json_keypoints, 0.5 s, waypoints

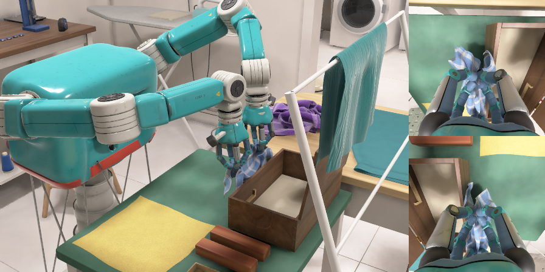R 508 16 128, 10 1 -99, -69 72 -6, 7, tips 0 -12 122, 7 0 120, 0 9 120, -8 0 120. L 509 148 123, 8 -1 -100, 72 70 5, 5, tips 0 9 121, 8 0 117, 0 -9 117, -10 0 118. Base. Camera 1025 -934 737, -48 76 -44, 85 53 -1
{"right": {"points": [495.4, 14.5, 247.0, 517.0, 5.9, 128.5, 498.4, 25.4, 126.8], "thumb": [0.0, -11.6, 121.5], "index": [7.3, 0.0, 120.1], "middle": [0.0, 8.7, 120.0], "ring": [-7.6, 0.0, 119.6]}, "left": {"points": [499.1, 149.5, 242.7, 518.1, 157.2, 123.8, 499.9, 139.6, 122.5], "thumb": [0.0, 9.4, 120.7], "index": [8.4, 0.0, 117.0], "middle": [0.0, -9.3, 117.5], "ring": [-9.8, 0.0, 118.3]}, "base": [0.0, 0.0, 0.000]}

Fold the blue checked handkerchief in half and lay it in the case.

{"right": {"points": [567.9, 12.7, 227.1, 586.6, 6.6, 108.3, 572.9, 21.1, 107.1], "thumb": [0.0, 8.2, 107.6], "index": [-17.2, 0.0, 99.3], "middle": [0.0, -17.8, 99.3], "ring": [18.1, 0.0, 99.8]}, "left": {"points": [569.0, 147.9, 222.5, 588.3, 153.5, 103.8, 574.0, 139.6, 102.5], "thumb": [0.0, -9.7, 107.5], "index": [-10.6, 0.0, 104.0], "middle": [0.0, 10.6, 103.5], "ring": [11.1, 0.0, 103.3]}}
